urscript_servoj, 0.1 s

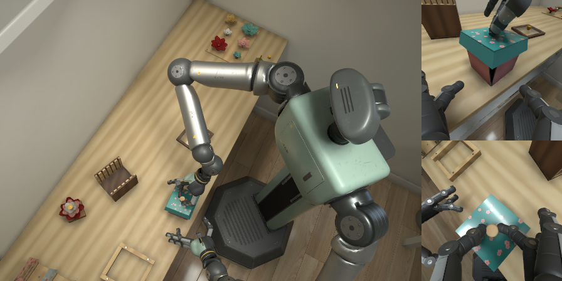R joints 73 39 -113 124 -44 -57 -117, 448 -102 119, 51 15 -85, 6 -99 -14, 15, tips 0 -17 144, 23 82 144, 0 16 146, -23 84 143. L joints 29 38 -63 87 -40 13 112, 444 4 59, 3 -86 -50, -100 -4 0, 95, tips 0 57 145, 23 -103 129, 0 -55 147, -23 -99 133. Torso joints 909. Base. Camera 628 201 1494, -25 -33 -91, -92 38 12
servoj([1.2749, 0.6828, -1.9776, 2.1560, -0.7656, -0.9881, -2.0353]) # right
rq_move(225) # right
set_thumb([0.000, -0.017, 0.144]) # right
set_index([0.023, 0.082, 0.144]) # right
set_middle([0.000, 0.016, 0.146]) # right
set_ring([-0.023, 0.084, 0.143]) # right
servoj([0.5023, 0.6667, -1.1033, 1.5128, -0.6911, 0.2190, 1.9525]) # left
rq_move(63) # left
set_thumb([0.000, 0.057, 0.145]) # left
set_index([0.023, -0.103, 0.129]) # left
set_middle([0.000, -0.055, 0.147]) # left
set_ring([-0.023, -0.099, 0.133]) # left
set_torso([0.909])
set_base([0.000, 0.000, 0.0000])

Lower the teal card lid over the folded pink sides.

servoj([1.2729, 0.6621, -1.9700, 2.1462, -0.8120, -0.9886, -2.0072]) # right
rq_move(255) # right
set_thumb([0.000, -0.002, 0.138]) # right
set_middle([0.000, -0.007, 0.136]) # right
set_ring([-0.023, 0.088, 0.141]) # right
rq_move(64) # left
set_middle([0.000, -0.056, 0.147]) # left
set_ring([-0.023, -0.103, 0.128]) # left
set_base([0.000, 0.000, 0.0005])
